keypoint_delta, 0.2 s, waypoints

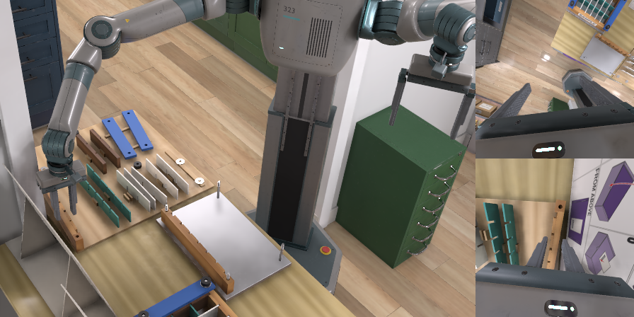R -410 1383 1342, -2 100 -1, -84 -3 -55, 38. L 487 866 1171, 0 100 0, -96 0 28, 128. Base. Camera 2320, 5 65 76, 100 -7 0

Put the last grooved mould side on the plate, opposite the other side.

R499532501500501498501501498 L500500500 B500499500
